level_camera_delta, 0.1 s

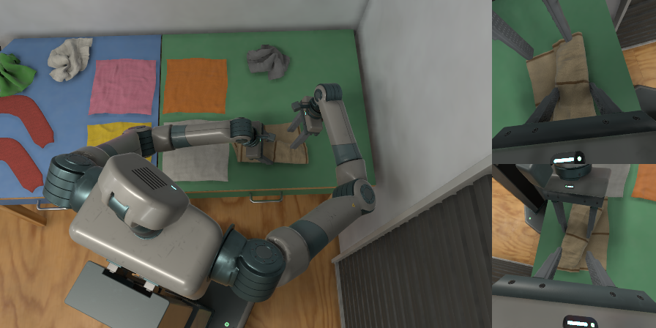R 179 1425 614, -33 93 -16, -9 14 99, 60. L 99 1514 596, 41 91 8, -4 10 -99, 78. Base. Camera 2357, 1 94 34, 100 -1 0

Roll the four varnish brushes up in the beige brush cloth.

R500500500 L500500499500500500497 B500500500
